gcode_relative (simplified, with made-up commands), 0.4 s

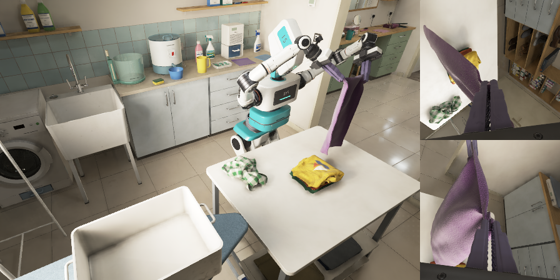R 473 -34 505, 55 56 -62, 82 -23 52, 6. L 491 193 446, 45 -63 -63, 80 -2 60, 3. Base. Camera 1058 -1193 952, -68 45 -57, 57 82 -3

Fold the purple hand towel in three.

T1 G91 G1 X8.3 Y5.3 Z-17.4 A-7.7 B-7.9 C4.6 S7.3
T2 G91 G1 X22.3 Y11.1 Z30.0 A6.6 B-4.7 C0.7 S0.0
